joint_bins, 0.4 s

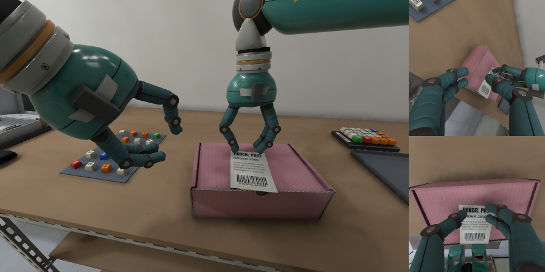R joints 81 36 -69 82 -97 93 -28, 488 -94 100, -6 -6 -100, -2 -100 6, 33, tips 0 -27 147, 12 23 147, -12 23 147. L joints 84 63 -86 137 39 -56 -122, 412 64 155, 53 -40 -74, 42 -64 65, 30, tips 0 24 146, 12 -23 146, -12 -23 147. Torso joints 488. Base. Head 0 28. Camera 200 0 274, 88 0 -47, 0 -100 0

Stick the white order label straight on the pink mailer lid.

131 137 113 185 81 125 194 61 128 130 127 128 128 128 128 128 128 131 155 126 129 142 149 110 61 128 128 128 128 128 128 128 128 128 128 128 128 128 128 128
